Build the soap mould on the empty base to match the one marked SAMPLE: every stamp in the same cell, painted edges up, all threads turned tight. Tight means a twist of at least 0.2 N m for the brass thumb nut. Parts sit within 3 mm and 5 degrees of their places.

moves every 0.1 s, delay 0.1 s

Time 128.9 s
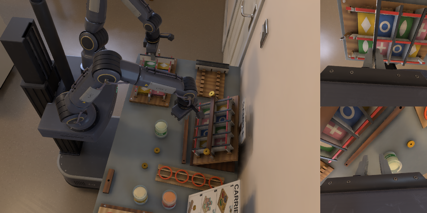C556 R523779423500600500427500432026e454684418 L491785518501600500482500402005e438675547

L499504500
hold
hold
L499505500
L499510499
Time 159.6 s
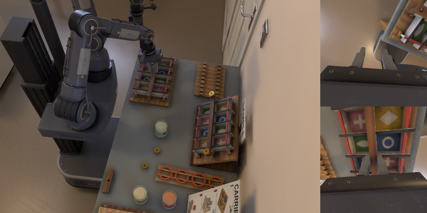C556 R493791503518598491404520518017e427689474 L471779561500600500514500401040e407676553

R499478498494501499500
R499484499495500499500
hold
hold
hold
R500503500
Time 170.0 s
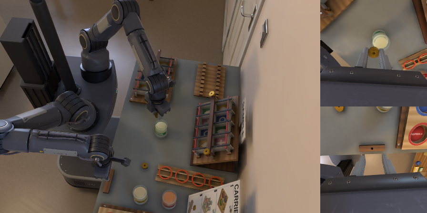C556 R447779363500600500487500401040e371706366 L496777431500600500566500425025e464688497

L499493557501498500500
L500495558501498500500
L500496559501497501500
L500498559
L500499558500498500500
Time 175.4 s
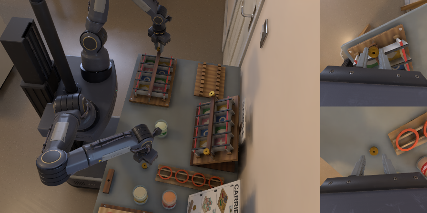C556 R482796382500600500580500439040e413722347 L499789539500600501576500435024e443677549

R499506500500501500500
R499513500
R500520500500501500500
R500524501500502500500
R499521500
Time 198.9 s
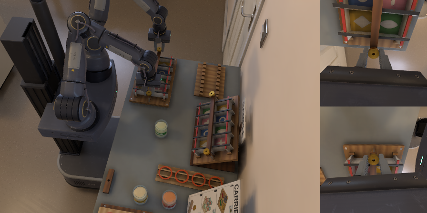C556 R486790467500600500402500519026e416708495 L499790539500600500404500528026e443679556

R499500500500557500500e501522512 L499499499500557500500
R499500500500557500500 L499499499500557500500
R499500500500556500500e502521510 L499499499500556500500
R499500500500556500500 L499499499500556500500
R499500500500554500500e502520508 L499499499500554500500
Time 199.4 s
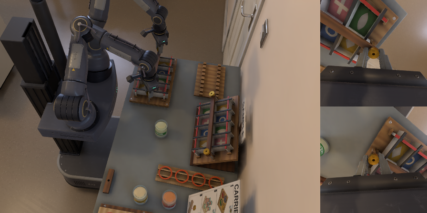C556 R486790467500600500465500594026e416719501 L499790539500600500474500597026e443680558

R499500500500535500500 L499499499500535500500
R499500500501513500500 L499499499500513500500
hold
hold
R499500500500500500510 L499499499500500500510
R499500500500500500508 L499499499500500500507
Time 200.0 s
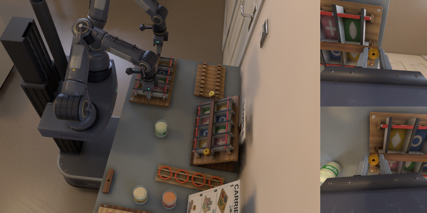C556 R486790467500600500506500600026e417725503 L499790539500600500516500599026e443681559

hold
R499500500501499500500
L499499500
hold
R499500498500496500500 L499499499500496500500
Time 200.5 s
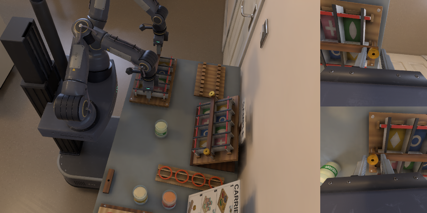C556 R486790467500600500506500600034e417724503 L499790539500600500516500599033e443681559

R499500498500479500500 L499499499500477500500
R499499498500461500500e499488495 L499499499500456500500
R499499499500450500500 L499499499500445500500
R499499499500448500500e499484493 L499499499500443500500
R499499499500449500500 L500499500501444500500
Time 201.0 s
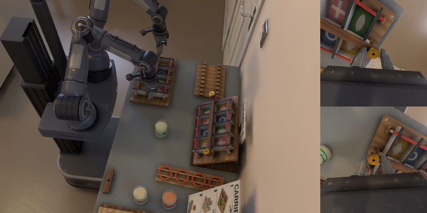C556 R486790467500600500459500591034e417720501 L499790539500600500464500593033e443681558

R499500499500449500500e499482491 L499499500501444500500
R499500499500448500500e500483490 L499499499500443500500
R499499499501448500500 L499499499500442500500
R499499500501449500500e501481488 L499499499500443500500
R499499499500448499500 L499499499500443500500
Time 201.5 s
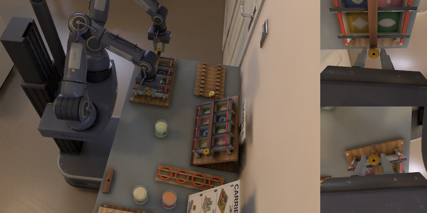C556 R486790467499600500402499522034e417710495 L499790539500600500402500518033e443680555

R499499499500449499500e501482488 L498499499500444500500
R499499499500448500500 L499499499500443500500
R499500499500449500500 L499499499500444500500
R499499500500449500500e504481483 L500499499500443500500
R498499500500450500500 L499499499500444500500
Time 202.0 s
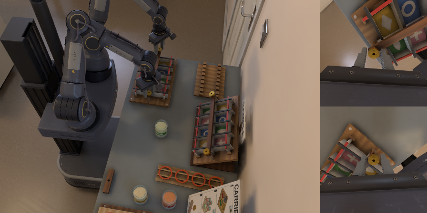C556 R486790467500600500425500433034e418699488 L499790539500600500435500424033e443678553

R499499499500449500500e505483481 L499499500500444500500
R499499499500448500500 L499499499500443500500
R499499499500449500500e506483480 L499499499500444500500
R499499499501449500500 L499499499500444500500
R499500499501448500500e508485478 L499499500500443500500e501499498
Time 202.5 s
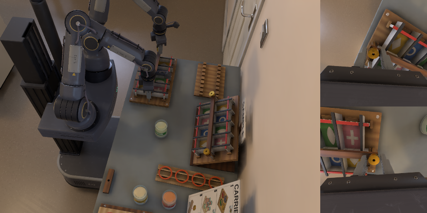C556 R486790467500600500508500400034e420690477 L499790539500600500530500405033e443678550

R499500500500449499500 L499499499500443500500
R499499500500448499500 L499499500500443500500
R499499499500448500500e510487476 L499499499500443500500
R500499499500448500500 L499499499500443500500
R499499500500448500500e510491478 L499499499500442500500
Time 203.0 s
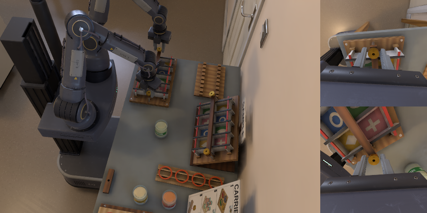C556 R486790467500600500585500447034e425682465 L499790539500600500597500476033e444677548

R499499499500448500500 L499499499500442500500
R499499499500449499500 L499499499501444500500
R499499499501452499500e509494480 L499499499501447500500
R499499499500470500500 L499499499500466500500
R499500499500488500500
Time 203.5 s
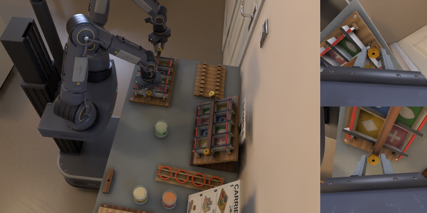C556 R486790467500600500593500536034e430678453 L499790539500600500572500570033e444676545

R499500500 L499499500500498500500
R499500500500501500467 L499499500500500500467
R499499500500501500500
hold
L499499499
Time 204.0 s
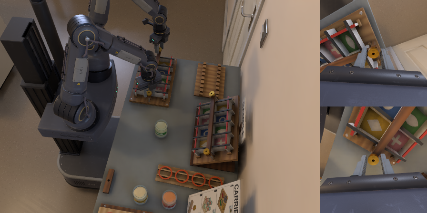C556 R486790467500600500589500545030e431678453 L499790540500600499562501578032e444676545

hold
hold
R499499499500503500500 L500499499501504499500
R499499499500521500500 L500499499501523499500
R499500499500540500500 L500499499500544499500
R499500499500549500500e490507522 L499499499500554499500
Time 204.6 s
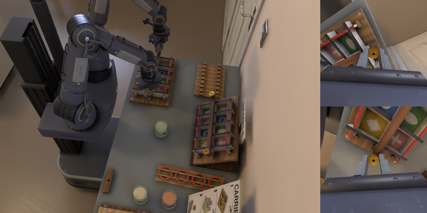C556 R486790467500600500594500534026e430678454 L499790539499600500572501569024e444676545

R499500499500552500500 L499499499500557499500
R499500499500552500500 L499499499500558499500
R499500499500550500500e490512525 L499499499500556500500
R499500499500552500500 L500499499500558500500
R499500499500552501500 L499499499500557500500
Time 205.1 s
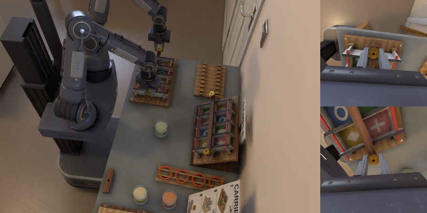C556 R486790467500600501585500447026e425682465 L499790539500600500597501476024e443677548

R499500499500552501500e492515526 L499499499499557500500
R499500499500551501500 L499499499499556500500
R499500499500551500500 L499499499500556500500
R499500499500551500500e493518523 L499499499500557500500
R499500500500551500500 L499499499500556500500
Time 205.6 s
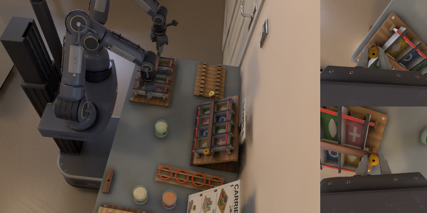C556 R486790467500600501506501400026e421690477 L499790539500600500529500404024e443678551

R498500500500552500500e494521523 L499499499500558500500
R498500500500551501500 L499499499500556500500
R499500500500551501500e496521519 L499499499500557500500
R499500500500551500500 L499499499499556500500
R499500500499551500500e497522517 L499499499499557500500
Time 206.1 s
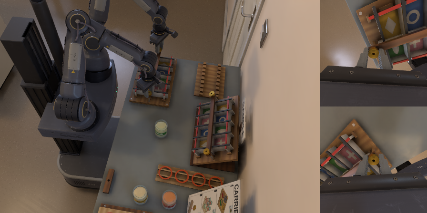C556 R486790467500600501424500435026e418700488 L499790539500600500433500425024e443679553

R499500500500551500500 L499499499500556500500
R499500500500552500500e499522515 L499499499500557500500
R499500500500551500500 L499500499500557500500
R499500500500551500500e500521512 L499500500500557500500
R499500500500551500500 L499500500500557500500
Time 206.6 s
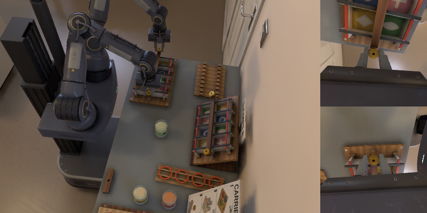C556 R486790467500600500403500523026e416711496 L499790539500600500402500519024e443680556

R499500500500552500500e501520510 L499500500500557500500
R499500500500551500500 L499500500500556500500
R500500500500552500500e502519509 L500500500500557500500
R500500500500551500500 L500500499500557500500
R500500500500548500500e502516506 L500500499500553500500
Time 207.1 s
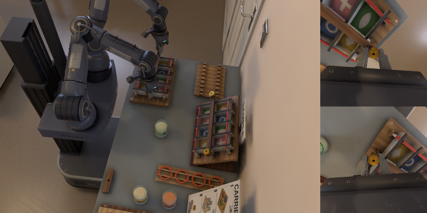C556 R486790467500600500460500592026e416721501 L499790539500600500465500594024e443681558

R500500500500531500500 L500500499500534500500
hold
R500500500500502500500 L499500499500502500500
hold
L500500499500500500500
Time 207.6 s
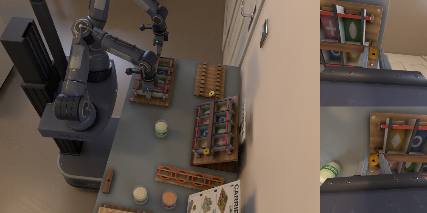C556 R486790467500600500506500600026e417725503 L499790539500600500515500599024e443681560

R500500500501499500510 L500500499500500500510
R500500500500499500507 L500500499500500500509
hold
hold
R499500499 L499499499
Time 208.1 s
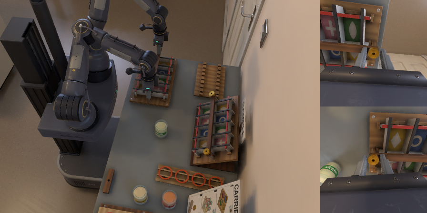C556 R486790467500600500506500600036e417725503 L499791539500600500516500599034e443681560

hold
R498500498501497500500 L498499499500496500500
R499500499501479500500e500494498 L499499500500477500500
R499500499500460500500 L499499500500456500500
R499499499500451499500e499485494 L499499499500446500500
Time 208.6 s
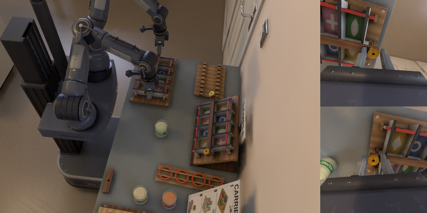C556 R486791467500600501485499599033e417724502 L499790540500600500494500600033e443681559

R499499499500449499500 L499499499500444500500
R499499499500449500500e500483492 L499499499501443500500
R499499499500449500500 L499499499501444500500
R499499499500448500500e501483490 L499499499500443500500
R499499499500449500500 L499499499500444500500
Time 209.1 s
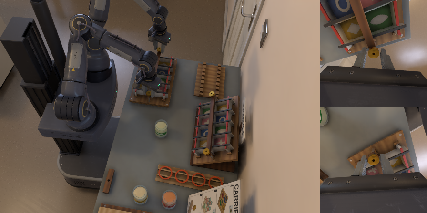C556 R486790467500600500412500547033e417715498 L499790539500600500411500546033e443680557

R499500500500449500500e501482489 L499499499500444500500
R499499500501449500500 L499499499501444500500
R499499499501448500500e502481487 L499499499500442500500
R499499499500449499500 L499500499500443500500
R499500499500449499500 L499499500500444500500
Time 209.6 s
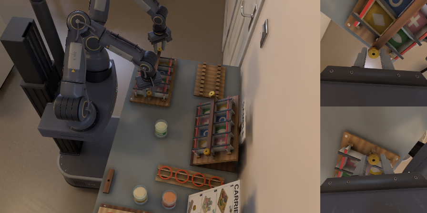C556 R486790467500600500409500458033e417704492 L499790539500600500414500448033e443679554

R499499499500448500500e504481483 L499499500500443500500
R499499499500449500500 L500499499500444500500
R499499500500448500500e505483482 L499499499500443500500
R499500499500449500500 L499499499500444500500
R499500499500448500500 L499499499500443500500
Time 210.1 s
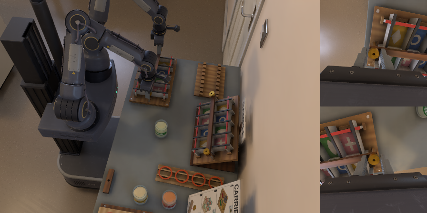C556 R486790467500600500480500402033e419694483 L499790539500600500499500400033e443678552

R499499499500448499500e507483479 L499500499500442500500
R500499499500449499500 L499500499500443500500
R499499499500449500500e508486479 L499499500500443500500
R499499499500449500500 L499499500500443500500
R499499500500448500500 L499499499500443500500
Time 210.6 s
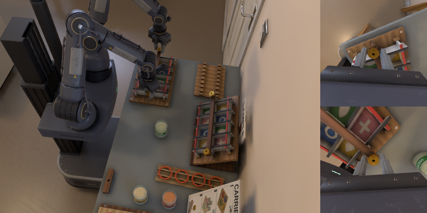C556 R486791467500600500567500426033e423686471 L499791539500600500586500448033e444677549

R499499500500448500500e510489477 L499499499500443500500
R499499499500448500500 L499499499500443500500
R499500499501450500500e510492478 L499499499500444500500e501500497
R499500499501450500500 L499499499500444500500
R499499499500452499500 L499499500500446500500
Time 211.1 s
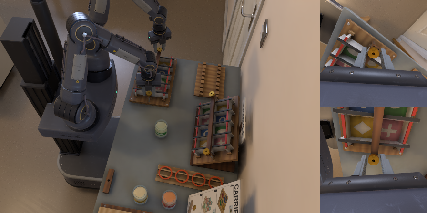C556 R486791467499600501600500509033e428680459 L499790539500600500589500546033e444677546

R499499499500468499500 L499499499500466500500
L498499499500486500500
hold
R499499500500500500467 L499499500501500500467
hold
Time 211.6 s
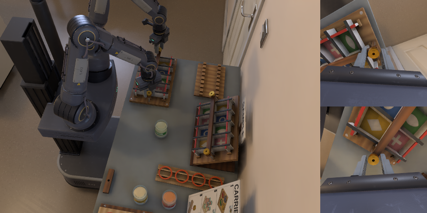C556 R486791467500600500589500545033e431678452 L499790539500600500562500578033e444676545

hold
hold
hold
hold
R499500500500504500500 L499500499500504500500
R499500500500520500500e495503512 L499500499500522500500
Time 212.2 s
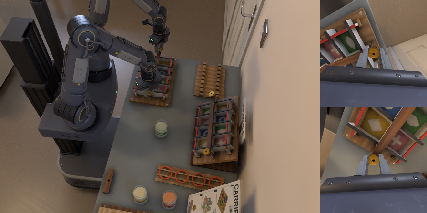C556 R486790467500600500589500546024e431678452 L499790539500600500562500578026e444676544

R499500500500538500500 L499500499500541500500
R499500500500548500500e490507523 L499500499500551500500
R499500500500549500500 L499500499499552500500
R499500500500550500500e490510524 L499500499499553500500
R499500500500550500500 L499500499500554500500
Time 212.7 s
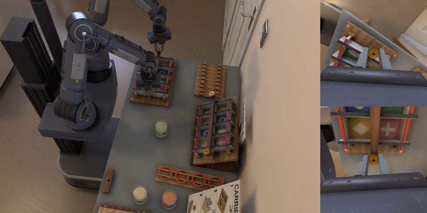C556 R486790467500600500599500485024e427681461 L499790539500600500597500522026e444677547

R499500500500550500500e491513525 L499500500500554500500
R499500500500549500500 L499500499500553500500
R499500500500550500500e492515525 L499500499500553500500
R499500500500549500500 L499500499500553500500
R499500500500549501500e493517523 L499500499500553500500
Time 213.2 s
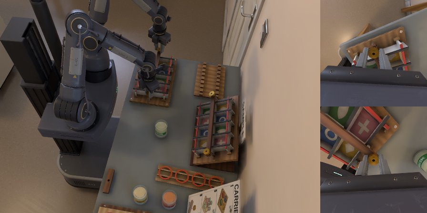C556 R486791467500600500549500413024e422687473 L499790539500600500574500432026e443677550

R499500500500549501500 L499500499500553500500
R499500500500550500500e494519522 L499500499500554500500
R499500500500549500500 L499500499500552500500
R499500500500549500500e495520520 L499500499500552500500
R499500500500550500500 L499500499500553500500
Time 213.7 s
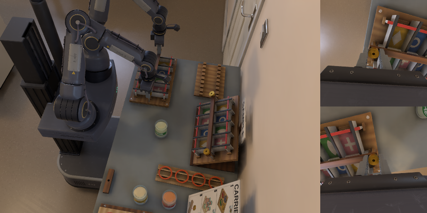C556 R486791467500600500463500407024e419695484 L499790539500600500487500401026e443678552

R499500500500550500500e497521518 L499500499500554500500
R499500500500549500500 L499500499500553500500
R499500500500548500500e498520515 L499500499500552500500
R499500500500549500500 L499500499500552500500
R499500500500550500500e499521514 L499500499500554500500
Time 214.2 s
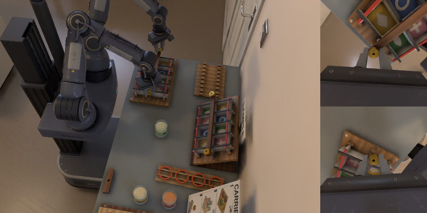C556 R486791467500600500404500471024e417706493 L499791539500600500412500453026e443679555

R499500500500550500500 L499500499500554500500
R499500500500550500500e500519511 L499500500500553500500
R499500500500547500500 L499500500500549500500
R499500499500531500500 L500500500500533500500
hold
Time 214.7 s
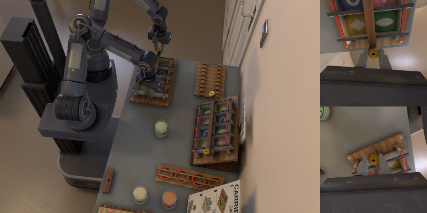C556 R486791467500600500416500554024e416715498 L499791539500600500409500542024e443680557

hold
hold
R498500499500525500500e501511505 L499500500500525499500
R498500499500544500500 L499500500500544499500
R498500499500535500500 L499500499500535500500
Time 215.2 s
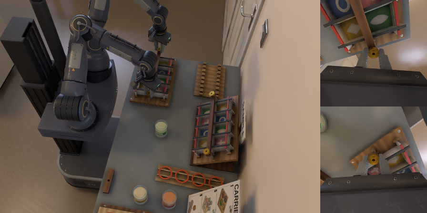C556 R486791467500600500430500571026e416717500 L499791539500600500422500562026e443680557

L499500499500515500500
hold
hold
R499500499500523501500e503511504 L499499499500523500500
R499500499500543501500 L499499499500543500500
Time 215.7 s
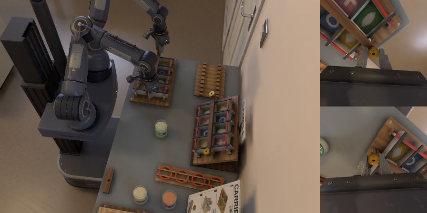C556 R486791467500600500455500589026e416720501 L499791539500600500445500583026e443681558

R499500500500533500500 L499499500500533500500
R499500499500514499500 L499499499500513499500
hold
hold
R499500500500501500517 L499499499500501500517
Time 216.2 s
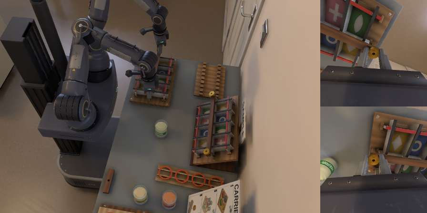C556 R486791467500600500494500600025e417724502 L499791539500600500482500598025e443681559

hold
hold
hold
R499500499
hold
R499498499 L499498499
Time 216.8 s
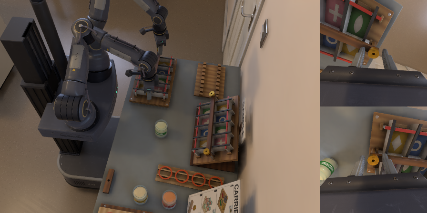C556 R486791467500600500495500600042e417724503 L499791539500600500483500598042e443681559

R499492499 L499492499
R499484499e499495498 L499484500
R499474499500499500500e498491496 L499474500
R499466499500498500540e499485493 L499466500500498500540
R499459496500492500540e497478490 L499459502500492500540
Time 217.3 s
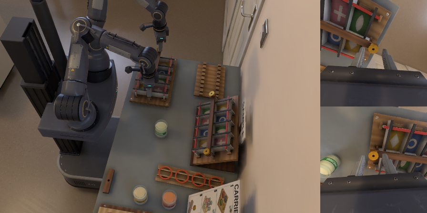C556 R486783467500600500494500600042e416722502 L499783540500600500483501598042e438679558

R499457491501487500540e498473487 L500456506500487501540
R497462484501485500540e500475486 L501462514500485501540
R497470477500487500540 L502470521500486500540
R497482476499489500540 L501483523501489500540
R497492480500492500531 L501492519501493500500
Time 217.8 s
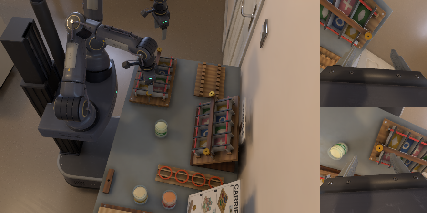C556 R485764460500600500473500596087e415709495 L500764546500600499461501592092e428676555

R498498488500496500500 L500498511500496500500
hold
L499499500
hold
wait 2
R498500498 L498499498
